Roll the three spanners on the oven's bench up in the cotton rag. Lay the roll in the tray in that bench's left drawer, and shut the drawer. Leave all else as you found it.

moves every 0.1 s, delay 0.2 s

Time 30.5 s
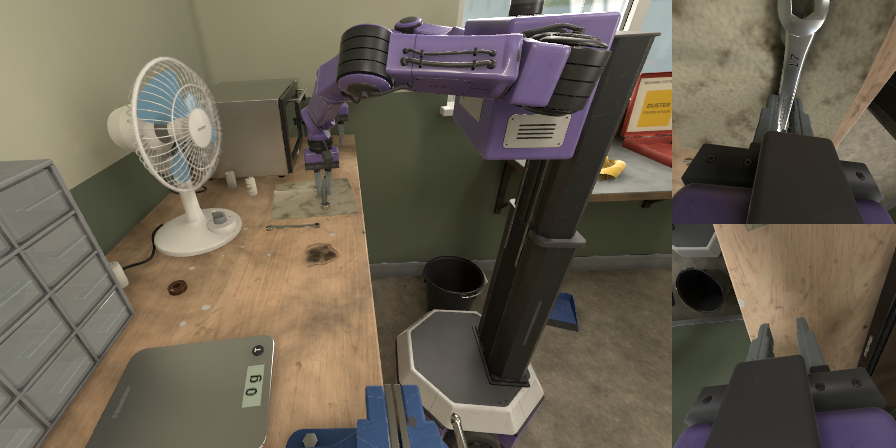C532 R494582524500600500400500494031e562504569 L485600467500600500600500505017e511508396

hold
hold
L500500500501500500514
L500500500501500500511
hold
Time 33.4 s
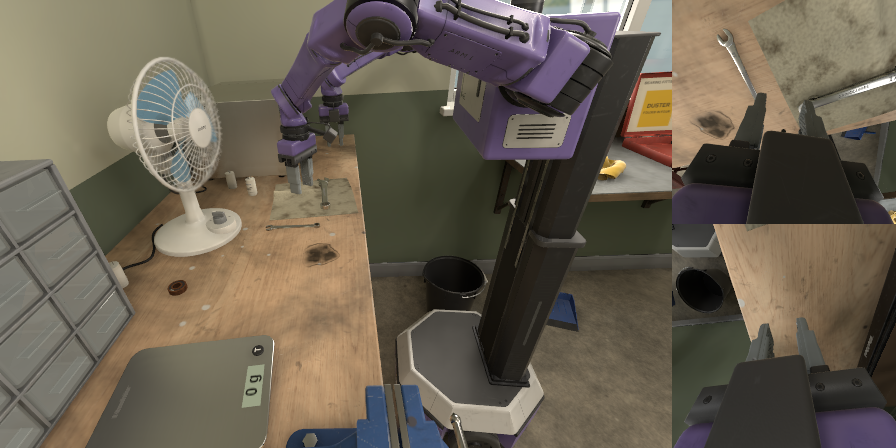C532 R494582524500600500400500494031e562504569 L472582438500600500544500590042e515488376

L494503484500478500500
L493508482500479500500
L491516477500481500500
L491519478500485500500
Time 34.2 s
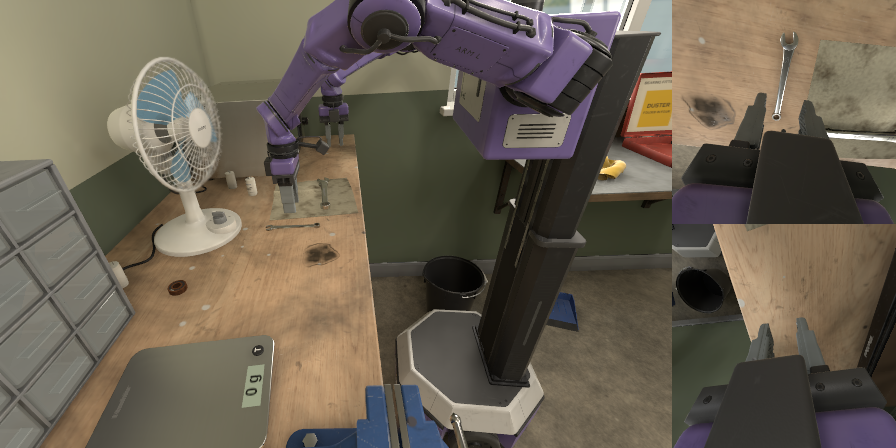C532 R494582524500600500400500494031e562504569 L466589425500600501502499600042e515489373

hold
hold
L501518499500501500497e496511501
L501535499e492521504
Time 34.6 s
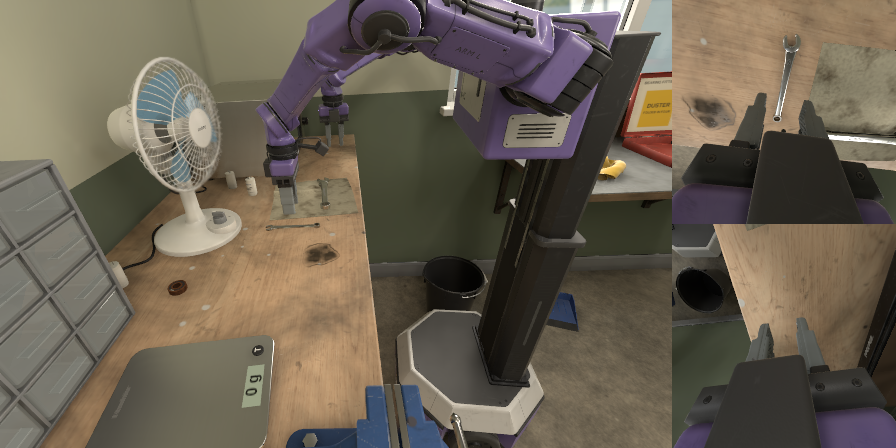C532 R495582524500600500400500494031e562504569 L466589425500600500502500600042e515489373

L502539499e491524505
L500530499
L500518500
L501510500
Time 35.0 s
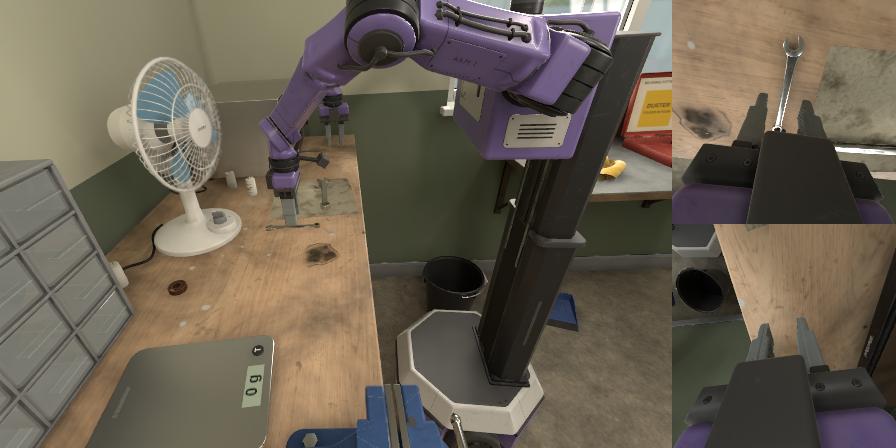C532 R494582524500600500400500494031e562504569 L467599425500600500503500600039e513496374

L501504500
hold
hold
hold
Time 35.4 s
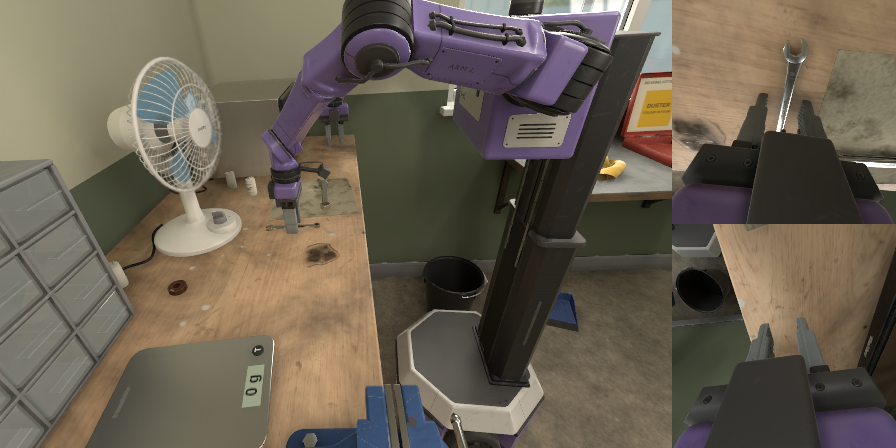C532 R495582524500600500400500494031e562504569 L467602425500600500503500600039e512497375

L500500500500500500461
hold
hold
hold
hold
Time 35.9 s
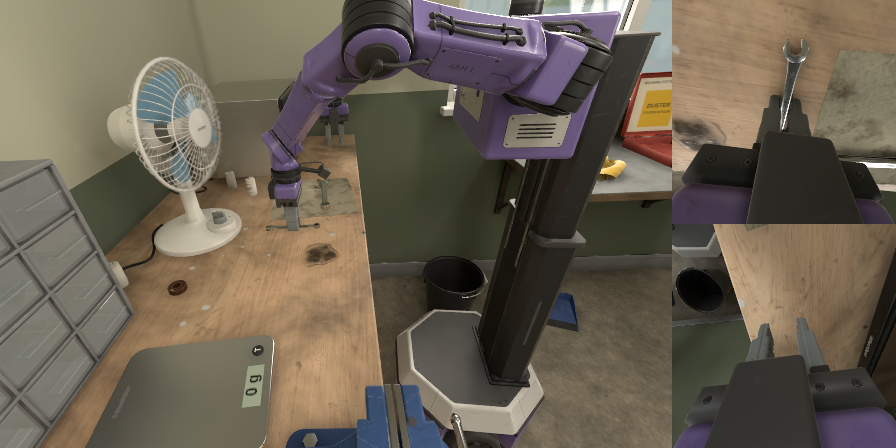C532 R494582524500600500400500494031e562504569 L467602425500600500503500600010e512497375

hold
L501490504500503500500
L504471510500508500500
L507456518500513500500e507478499
L512450527500518500500e507477503
L513459530500521499500e505484506
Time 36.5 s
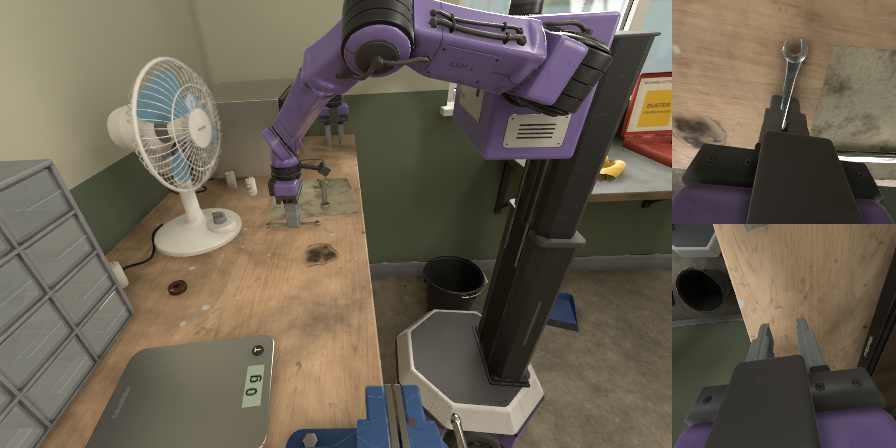C532 R494583524500600500400500494031e562504569 L467597427499600501509500600010e514493374

L511473526499523499500e502492507
L508487521499523499500
L507494518500523500500
L507497518500523500500
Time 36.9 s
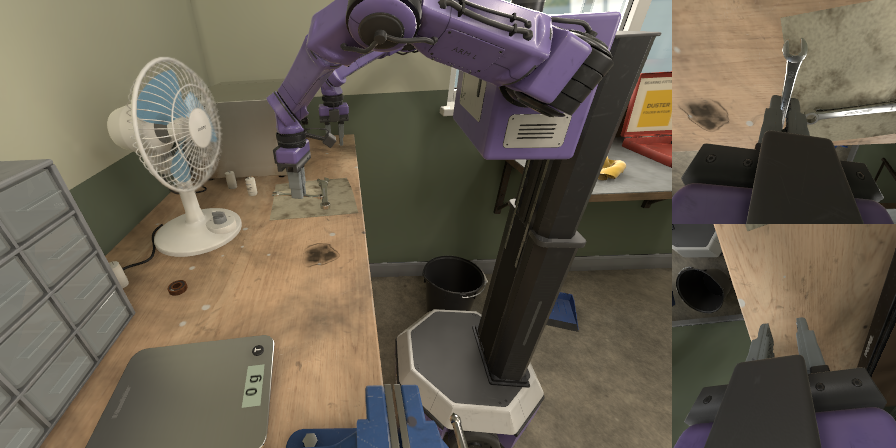C532 R495582524500600500400500494031e562504569 L472584436500600500534500594010e515489376

L509497519501524500500
L509498520500523500500
L509499521500523500500e497507508
L509500521500523500500e496509509
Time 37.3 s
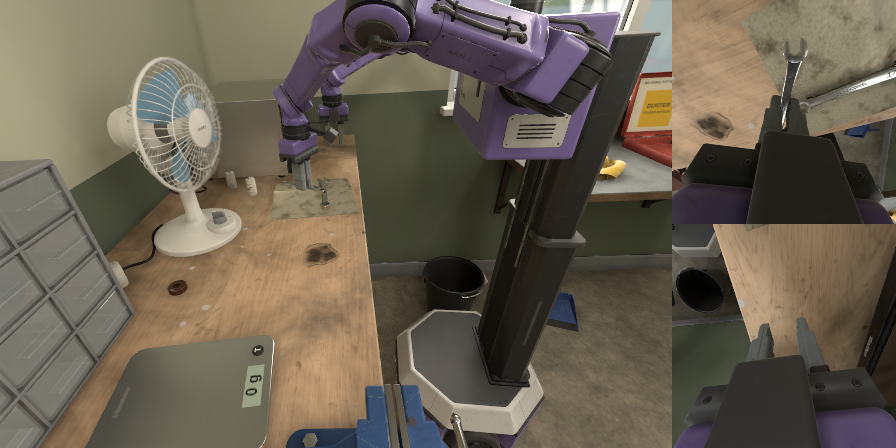C532 R494582524500600500400500494031e562504569 L475582443500600500559500581010e514490379

L509500521500523500500
L508500521501523501500
L509501521500523500500
L508501520500523500500
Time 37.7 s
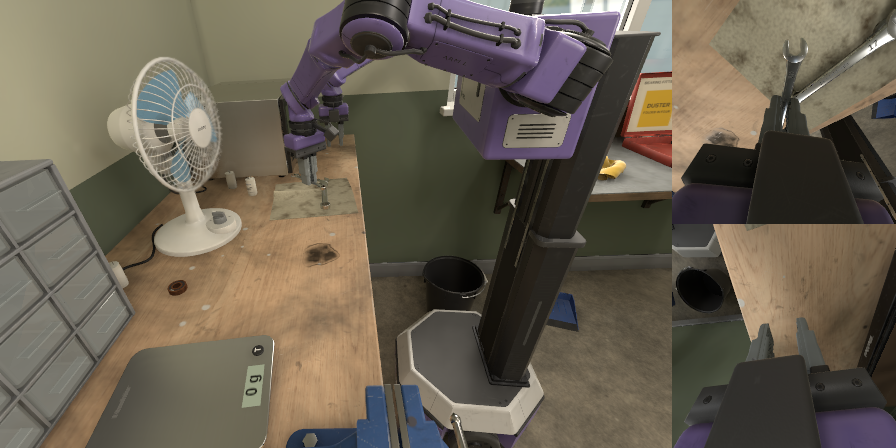C532 R494582524500600500400500494031e562504569 L478582450500600500579500561010e513493383

L507501519500523500500
L507502517501523500500e497511508
L506503515501523500500e497511507
L508512518500522500500e497515512
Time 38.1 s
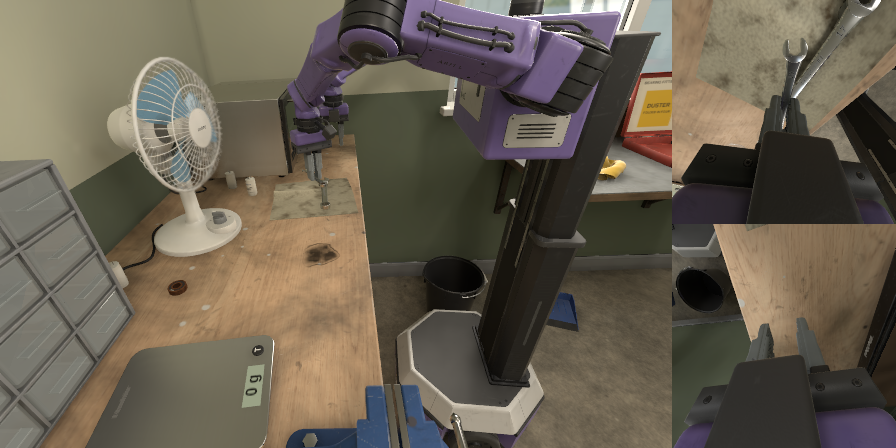C532 R494582524500600500400500494031e562504569 L481583457500600500593500536010e512495387

L511528525500519501500e496523522
L511537525500514501500
L507535518501508501500
L503525508
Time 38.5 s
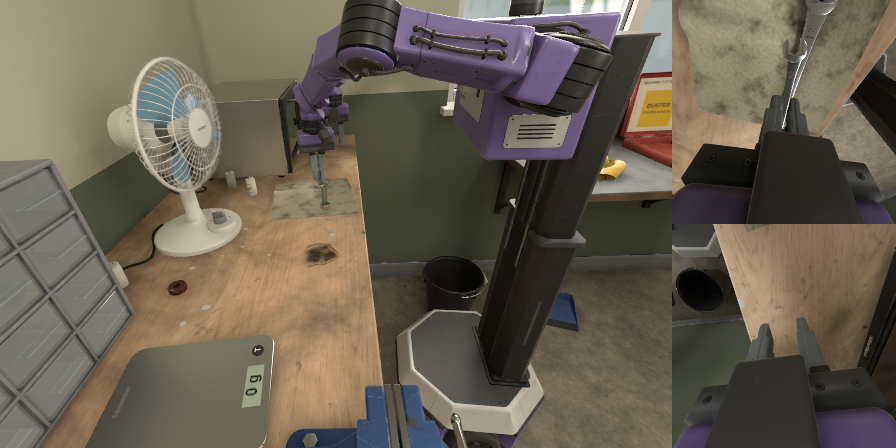C532 R495582524500600500400500494031e562504569 L484589464500600500599500511010e511503393

L501515501501501500500
L500507499
hold
hold
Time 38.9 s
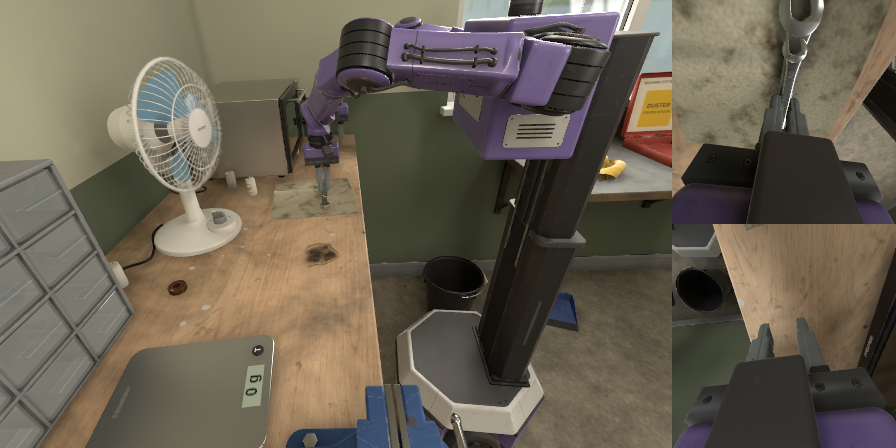C532 R494582524500600500400500494031e562504569 L485597467500600501600500506010e511507395

hold
hold
hold
L500500499500500500518
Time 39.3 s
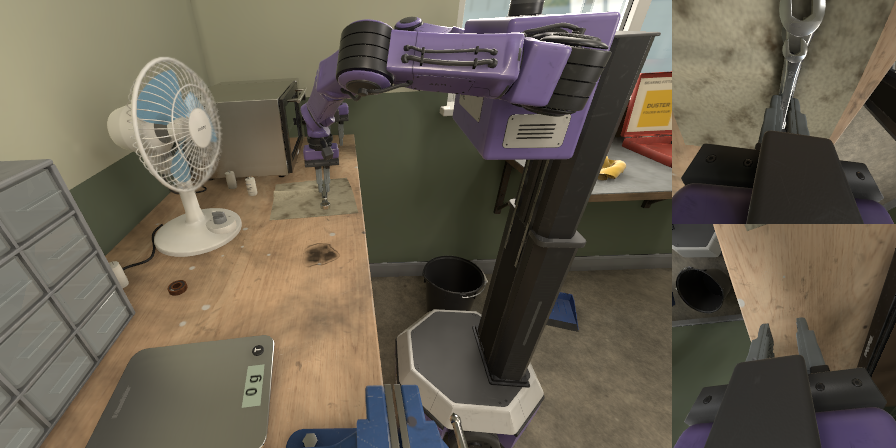C532 R494583524500600500400500494031e562504569 L485598467500600501600500506010e511507396

hold
hold
hold
hold
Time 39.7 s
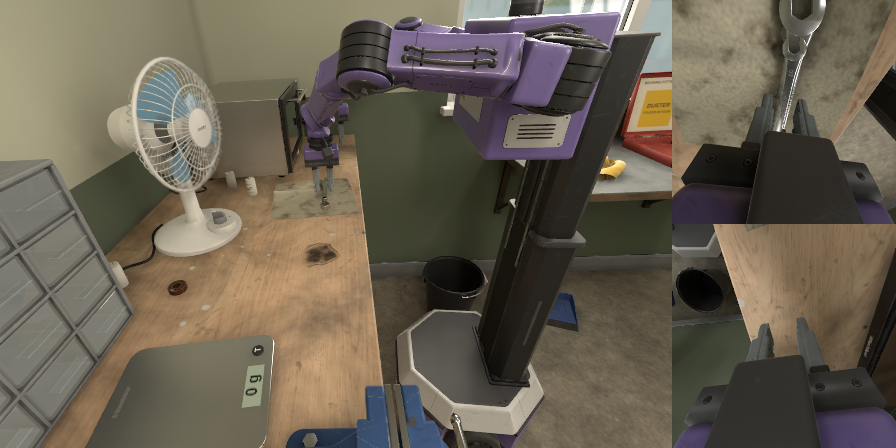C532 R494582524500600500400500494031e562504569 L485598467500600501600500506028e511507396

hold
R503500490 L505493496500500500503
R508502472 L514480489
R513503456e483497489 L525476478e502474472
R516503447e479497485 L537483467e503474464
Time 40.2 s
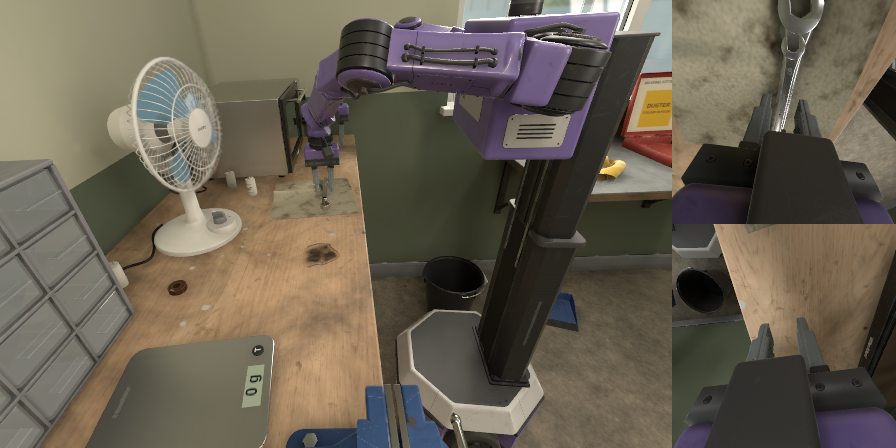C532 R495583521500600500400500494031e561504568 L487595466500600500600500506031e511504394

R516504445e477497482 L545494460e505477461
R516506446500499500500e475496479 L549500457499499499500e507480462
R515514450e473499477 L541502465e507485470
R514523455e474505477 L525502479
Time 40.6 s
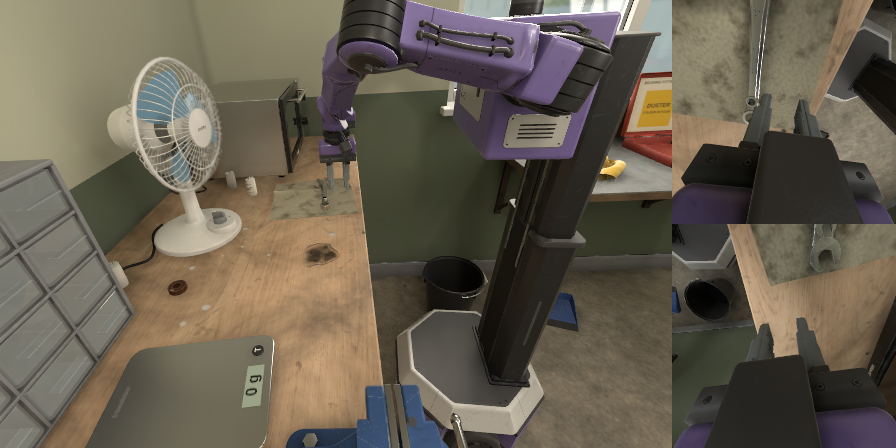C532 R500584502500600500400500494031e552502562 L501591453499600501600501506031e512495381

R510524466 L510501492
R506517481
hold
L500500501500500500500
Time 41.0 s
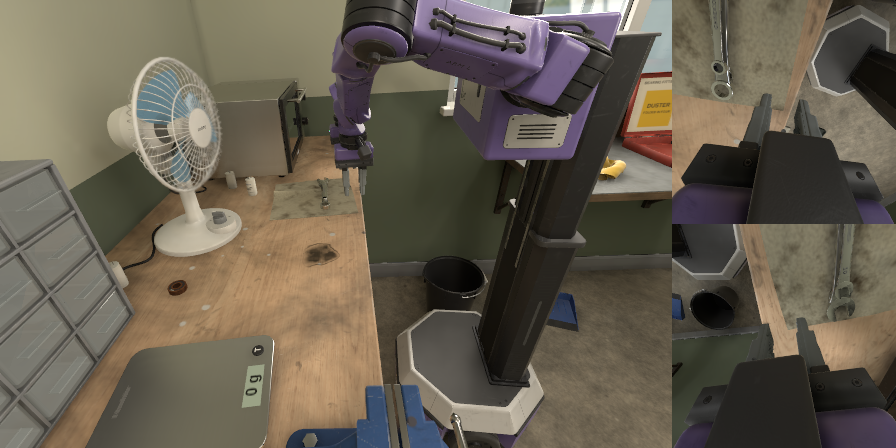C532 R504592489500600500400500493031e544504555 L507592448500600500600500507031e513493376

hold
R500499500 L501500500
hold
hold
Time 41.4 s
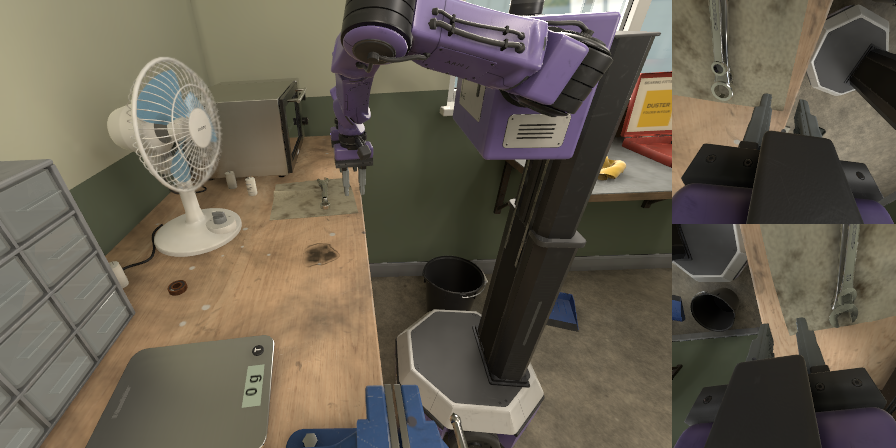C532 R504592489500600500400500493031e544504555 L507592448500600500600500507031e513493376

hold
R499499500
hold
hold
R500500500
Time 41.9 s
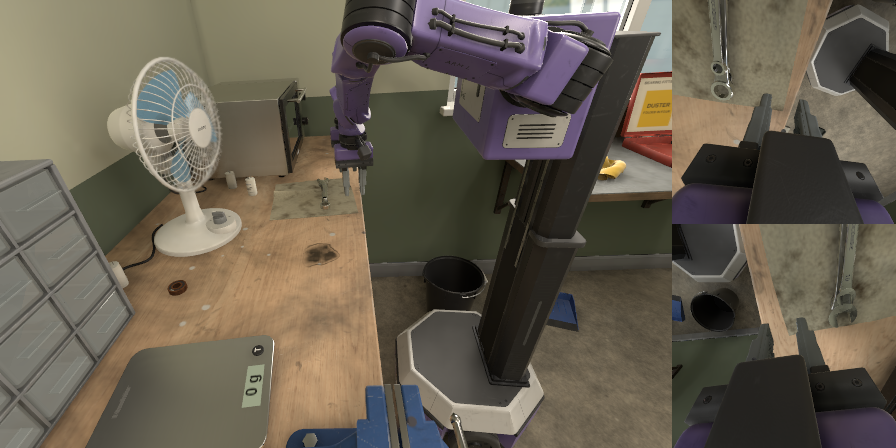C532 R504592489500600500400500493031e544504555 L507592448500600500600500507031e513493376

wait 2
R497514500500500500503 L498513500
R494526499 L496526499
R494530499500500500496 L497530499
R496524500 L498524500e496515504
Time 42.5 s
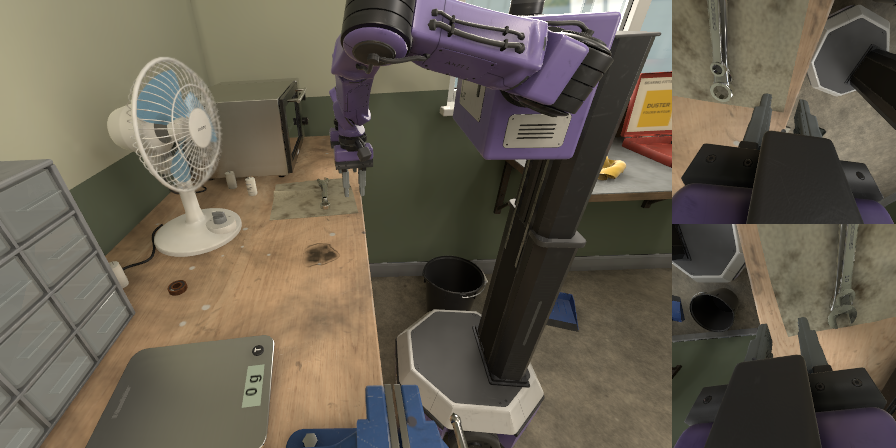C532 R503597489500600500400500493034e543506554 L506597448500600500600500507031e512495377

R499515500 L500515500e497511502
R501508500 L500508500e498508500
hold
R500503500
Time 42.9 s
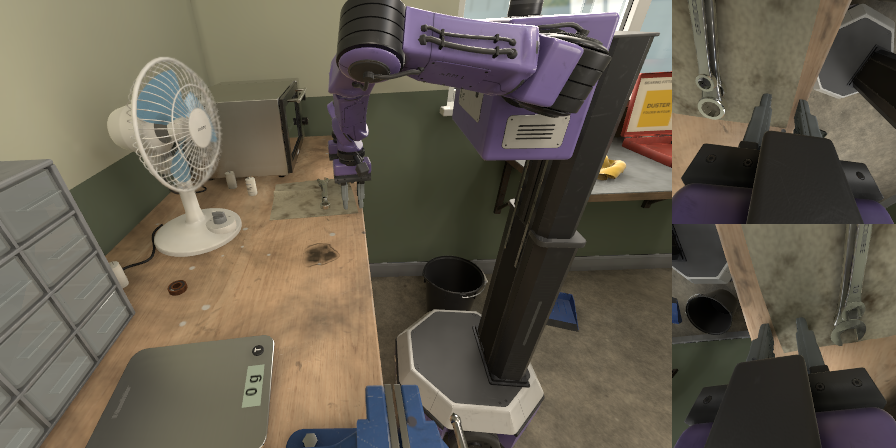C532 R502602489500600500400500493030e541509552 L506602448500600500600500507031e511500379

hold
R500502500500500499470 L500503500500500500469
hold
hold
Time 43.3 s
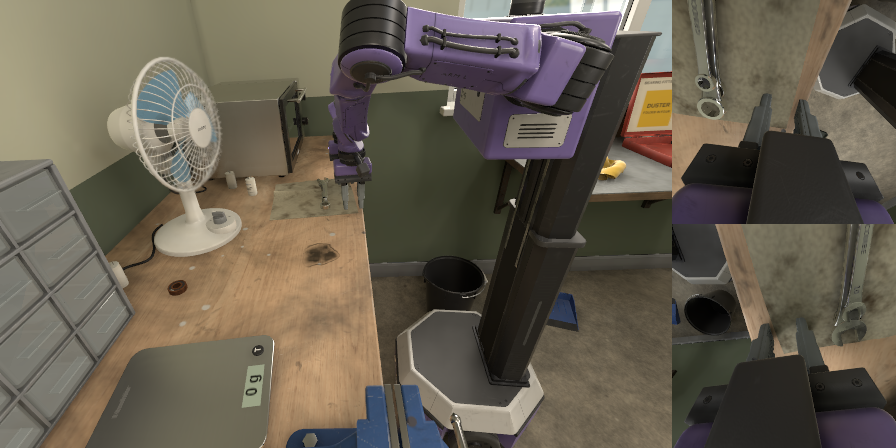C532 R502602489499600500400499493029e541509552 L506602448499600500600501507029e511500379

hold
hold
hold
hold
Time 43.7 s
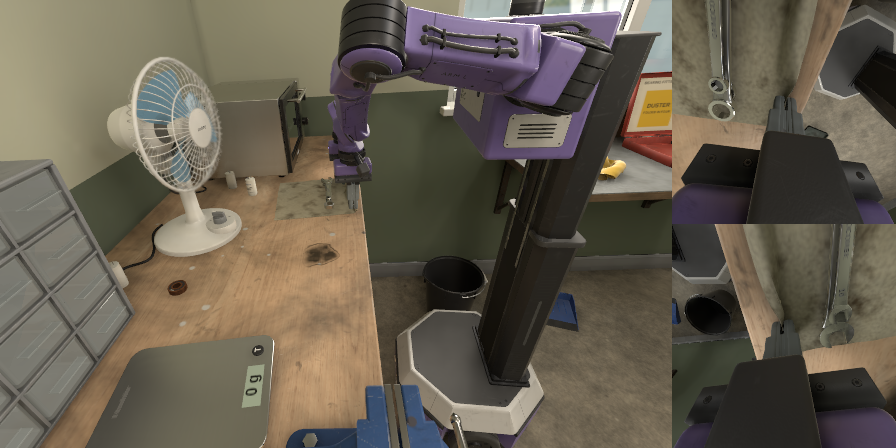C532 R502602489500600500400500493002e541509552 L506602448499600500600501507002e511500379

hold
R497491500e501499501 L496493499
R492479499e503493503 L491484498500500499500
R484472499 L486477499
R478474498 L484477498
R471480497 L480480498
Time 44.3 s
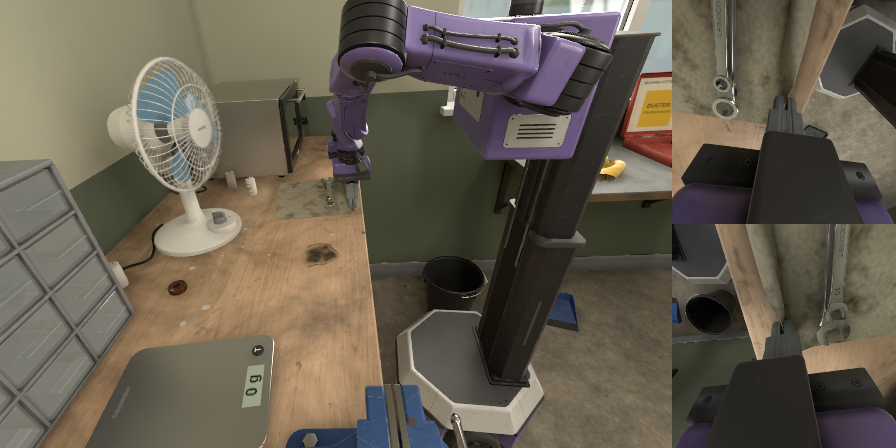C532 R500598489500600500400500493002e542507552 L503599448500600500600500507002e512498377

R468488497 L475485498
R467500497 L472490498
R470510498e489512486 L471495498
R480511499 L474504498
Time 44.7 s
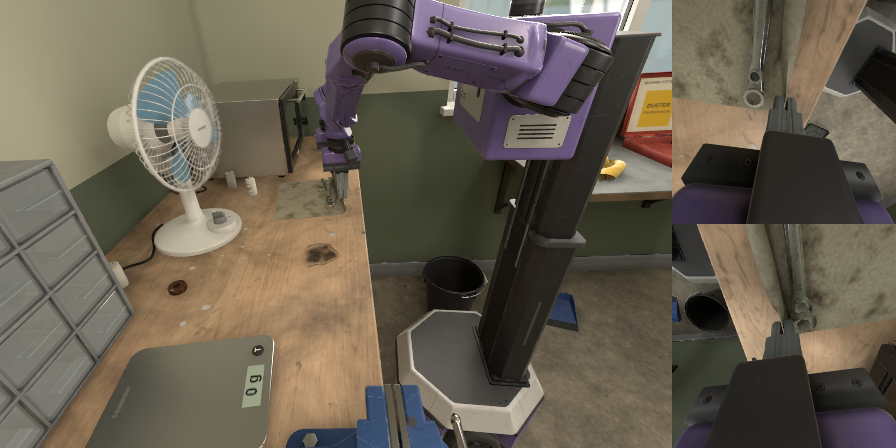C532 R490592488501600500400501493002e538506548 L496592447500600500600500507002e512496376

L478511498e496515503
R498502500 L486511498
R500500500500500501500 L493506499
hold
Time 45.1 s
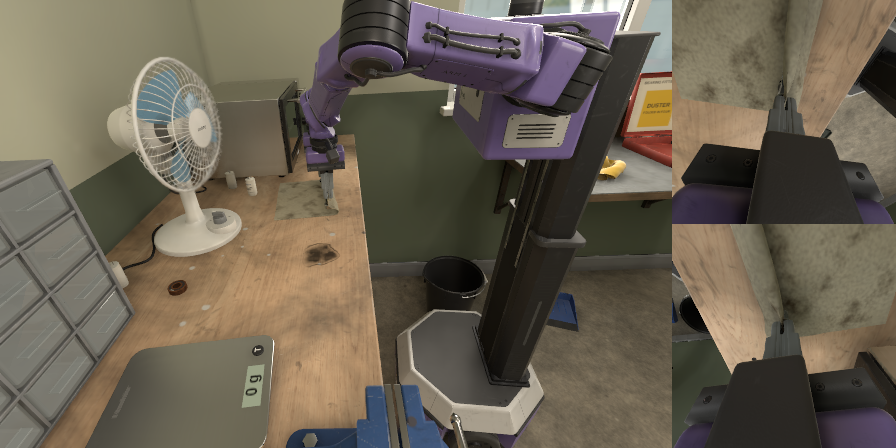C532 R483595488501600500400501493002e536509545 L487594447500600500600500507002e511500377

hold
hold
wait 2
L500500501
hold
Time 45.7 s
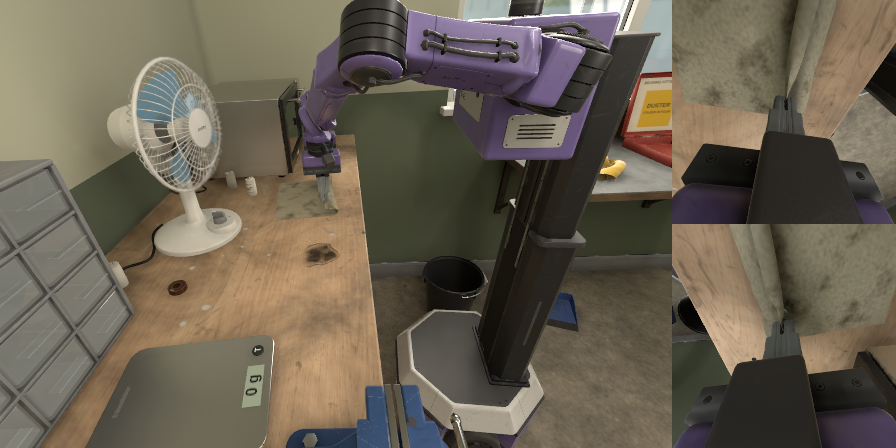C532 R483595488500600500400500494002e536509545 L486595447500600500600500507002e511500377

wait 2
R498500499500500500515 L498500500500500500514
R496500499500500500514 L496500500
R496500499
R496500500 L496500499
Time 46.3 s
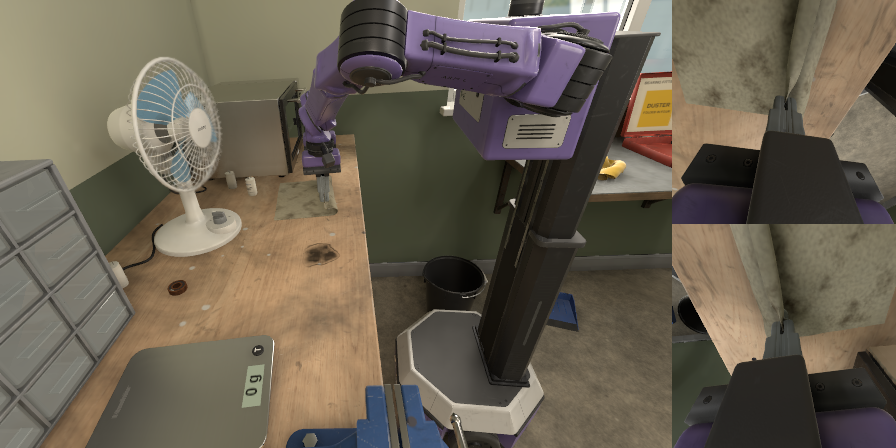C532 R483595488500600500400500494017e536509545 L486595447500600500600500507015e511501377

R489498499 L491499499
R481497498500502500500 L483497499
R476495497500508500500 L471494499
R476495497500516500505 L460492498500501500506e497511508
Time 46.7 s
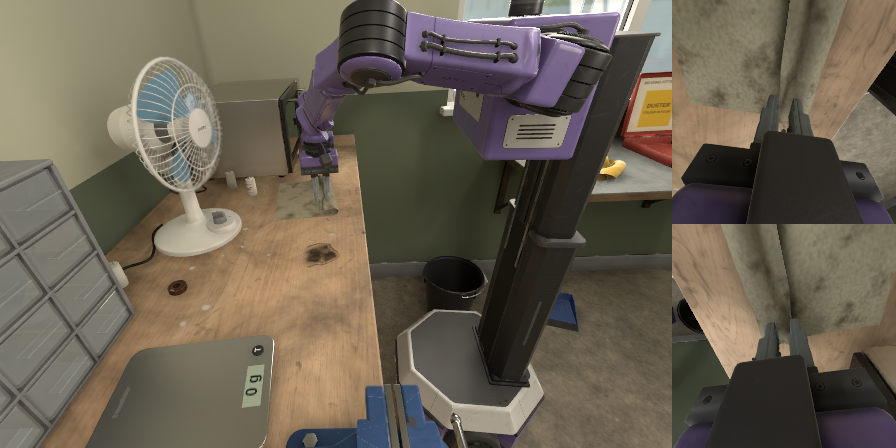C532 R480594487500600500400500494016e535509543 L483595447500600500600500507016e511501378

R476495497500521500500 L452492498e496515513
R477495497500523500500 L448494498500501500510e497517517
R476496496500523500500 L447497498e497519524
R475496496500523501504 L450500498e498524526
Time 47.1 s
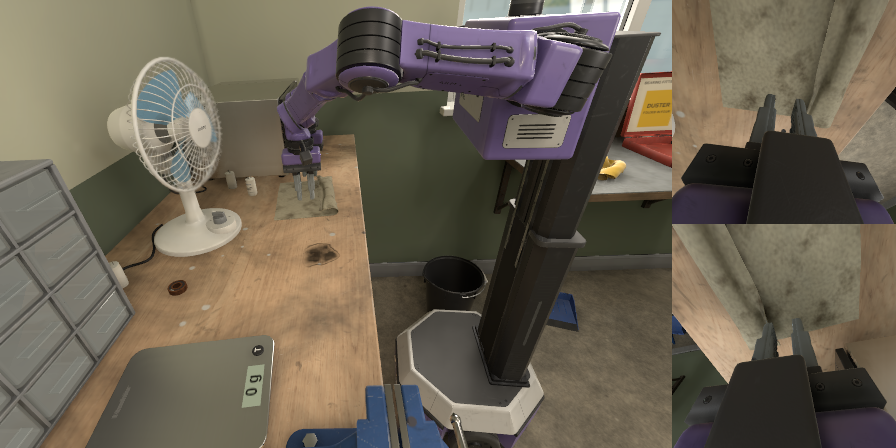C532 R472593487500600500401500513021e531509537 L469592446501600500600499506033e510506382

R472497496500523501500 L465501499e500517520
R468498495500523501508 L482501499
R464500494500523500500
R464501494500521500500
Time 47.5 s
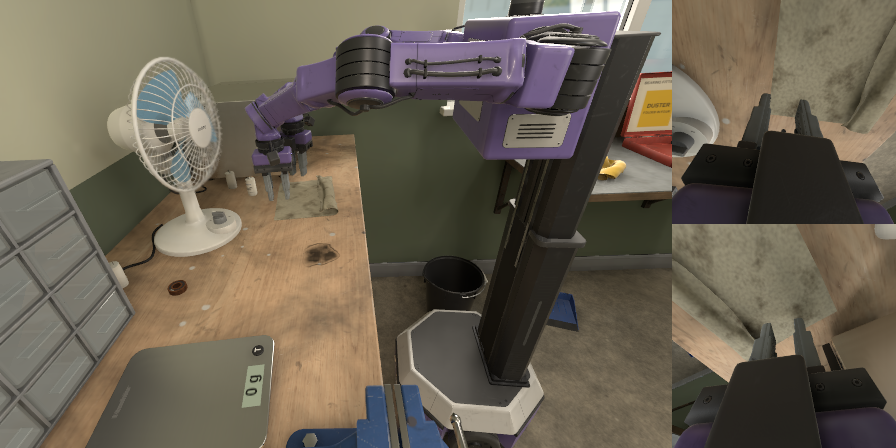C532 R462592486500600500408500540034e528510528 L454592446501600500600499505033e510512389

R474501495500515501500
R487500498500507501500
R496500500
hold
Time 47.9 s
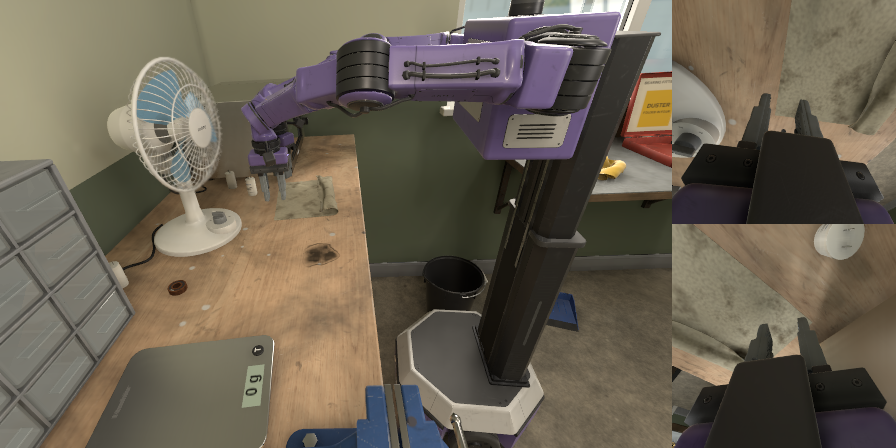C532 R451592484501600500420501560033e525515517 L453592446500600500600500505033e510512389

hold
R501513500500500500504 L501513500500500500503
R501526500 L501526500
R501530500500500500497e500519495 L501530500500500500495
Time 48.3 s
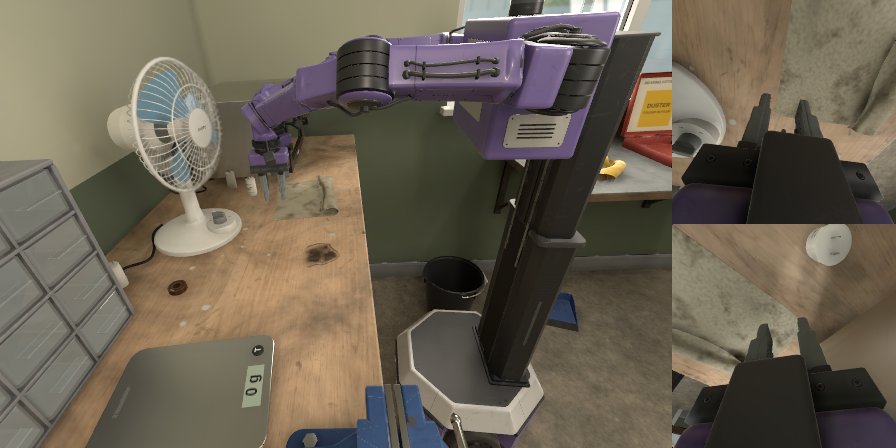C532 R451592484500600500420500560033e525515517 L453592446500600500600500505033e510512390

R500524500e500518496 L500524500
R500515500e501511498 L500515500
R501509500 L501509500
L501504500
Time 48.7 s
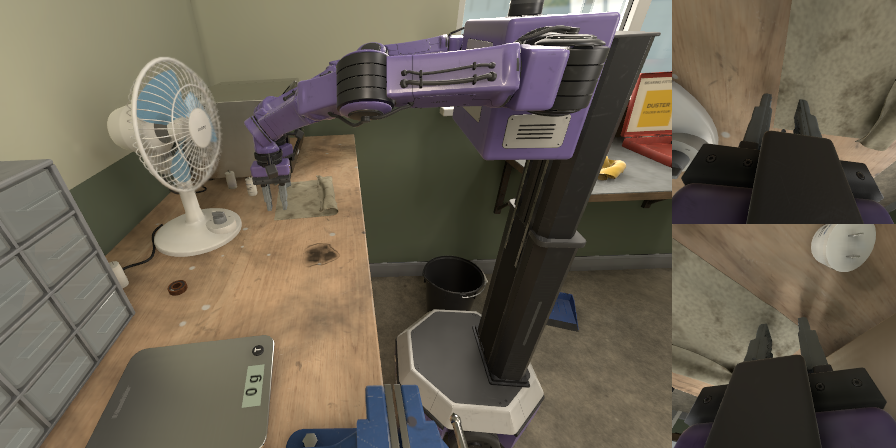C532 R451601484500600500420500560035e525521515 L453601446500600500600500505031e510517392

hold
hold
R500502500500500500490 L500503500500501500470
R500502500500500500490
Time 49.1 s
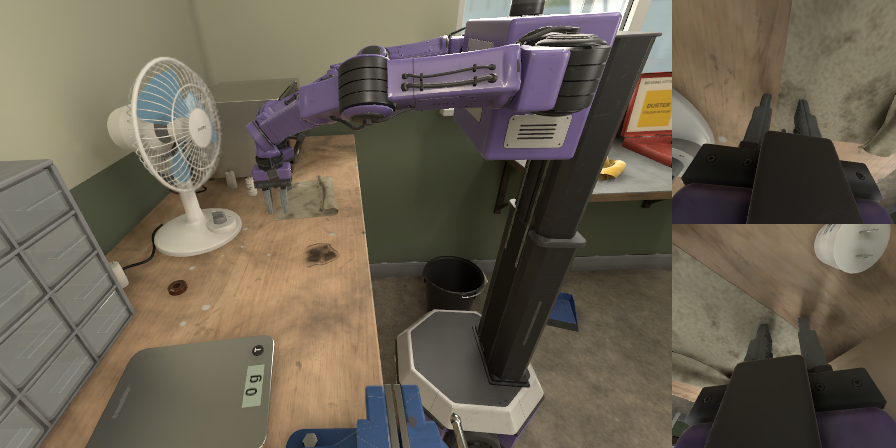C532 R451602484500600500420500560035e525521515 L454602446500600500600500505031e510518392

R500503500500500500490
R499503500500500500490
R499503500500500500492
R499502500500500499492
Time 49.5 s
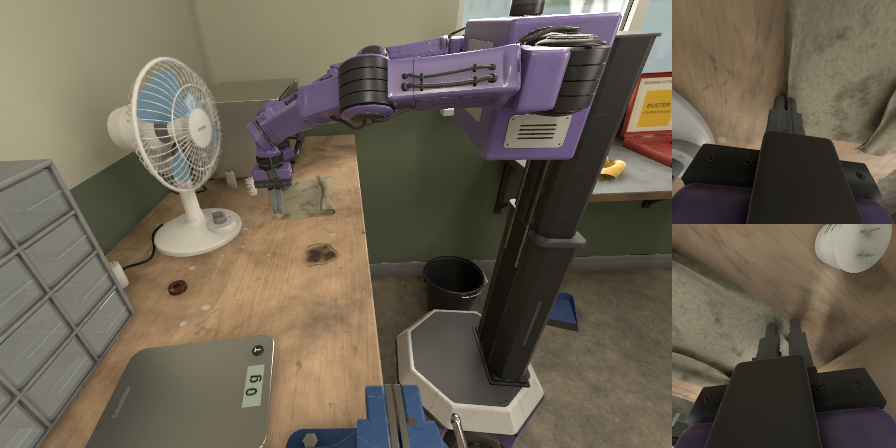C532 R452602484499600500420500560015e525521515 L454602447500600500600500505002e510518392

R499503501500500499495
hold
hold
hold
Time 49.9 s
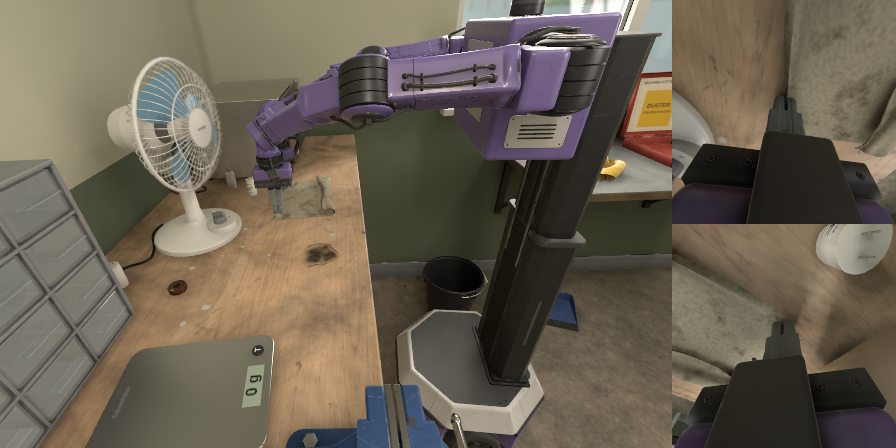C532 R452602484500600500420500560002e525522514 L454602447500600501600500505002e510518392

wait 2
R504491501 L504492500
R509480502 L510480500
R516467503 L516467501
R522461503 L522462501e501471480
R528460503e509467532 L527461501e502471480
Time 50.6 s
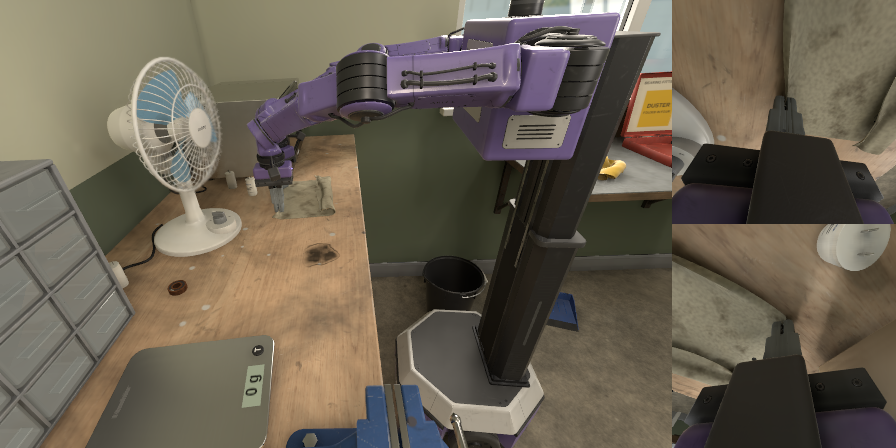C532 R453599484500600500420500560002e526516520 L455599447500600501600500505002e510512388

R531463503e512469532 L531464501e504471480
R535470504e514472532 L535470502e506470481
R539476505e516473531 L539476502e506474483
R544482505e517477530 L543482503e507477485
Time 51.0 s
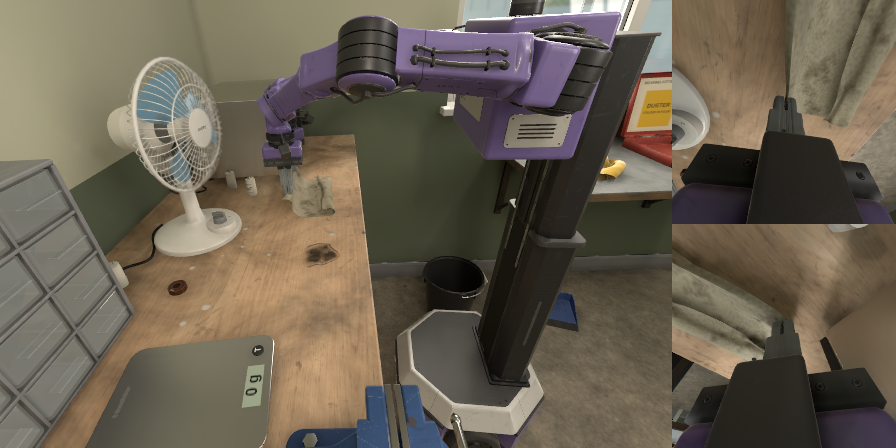C532 R463585484499600500420500560002e530504531 L465585447499600501600501505002e511501381

R546488505e518480528 L546488503e506481488
R546499504e516487525 L546499503e505486491
R544510504e514493522 L544510502e503492495
R541520504e511500518 L541520502e501498499
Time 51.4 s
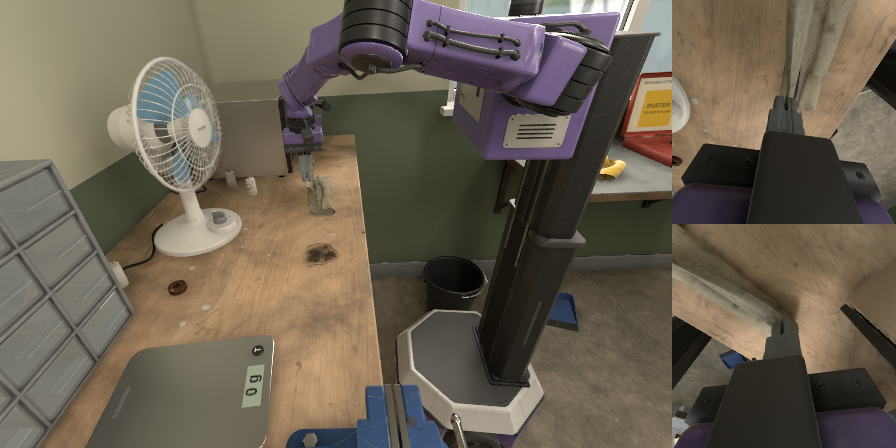C532 R477579485499600500420500560002e536497541 L480579448499600501600501505002e513494376

R538526504e509504515 L538527502e499503502
R534532504e505508512 L533532502e497508505
R529536504e502512508 L528536502e495512508
R521538503e498515503 L521538501e494517509
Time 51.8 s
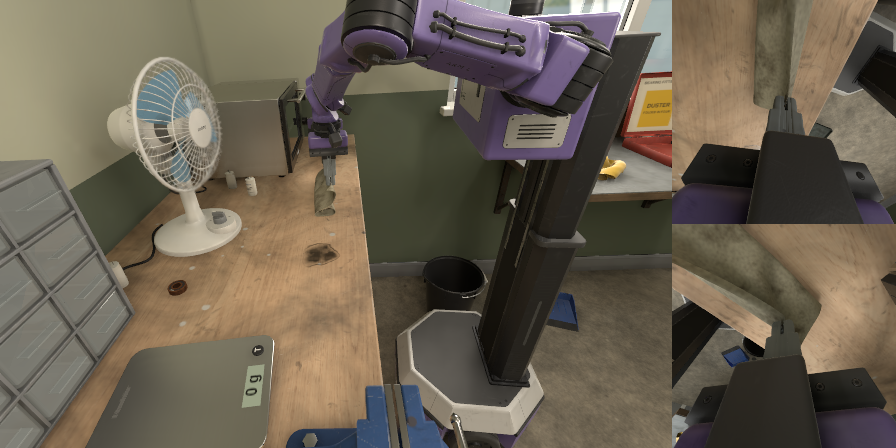C532 R491586486500600500420500560002e539498547 L494586449500600500600500505002e513494376

R514536502e496515499 L514536501
R507525501e497511499 L507526500
Re499505500
hold
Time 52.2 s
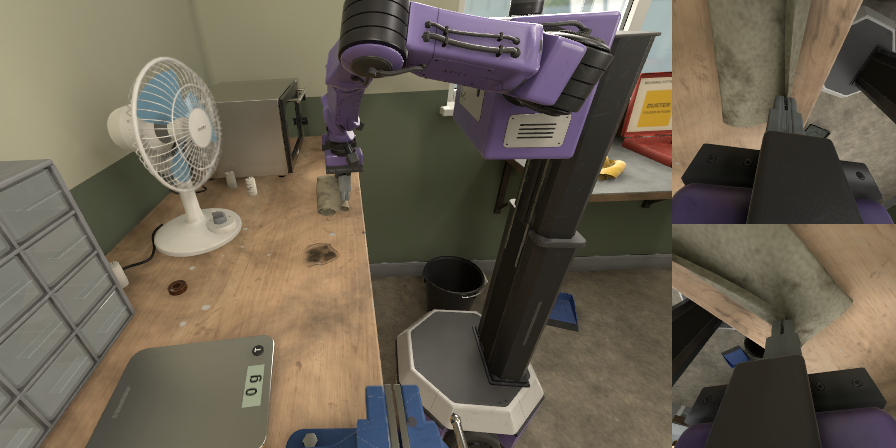C532 R499599486500600500420501560002e538503547 L501599449500600500600500505002e511500379

hold
hold
hold
hold
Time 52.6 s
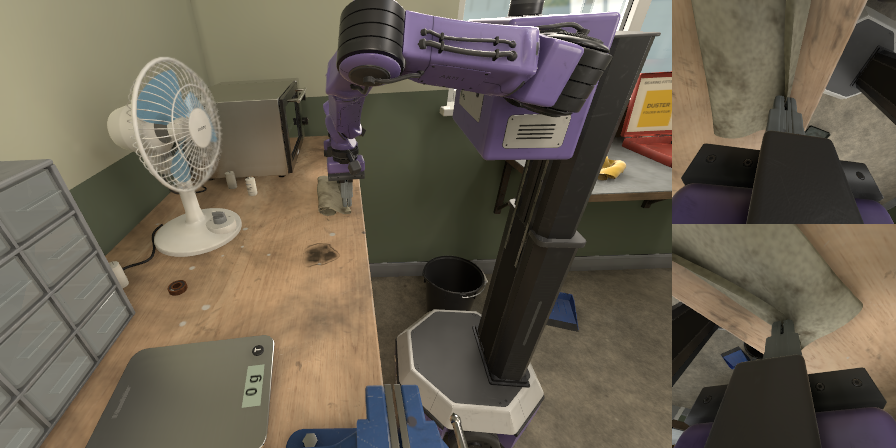C532 R499601486500600500420500560002e538503547 L502601449500600501600500505002e511501379

hold
R503500501501500500515 L503500499499500500514
R505500501501500500514 L505500500
hold
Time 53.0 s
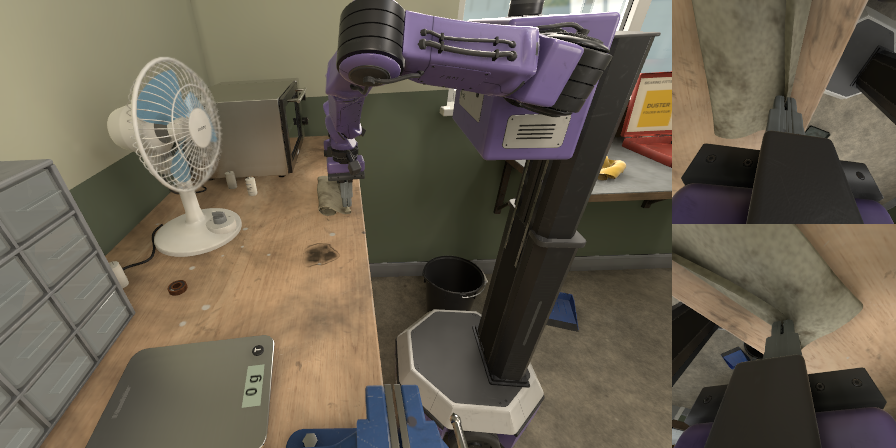C532 R499601486500600500420500560002e538503547 L501601449500600501600500505005e511501379

R504499500500500500504 L504499500500500500505
R509497500500499500500 L509494499
R515493501500497500505 L514487497500500500510
R511485501500491500500 L507472487
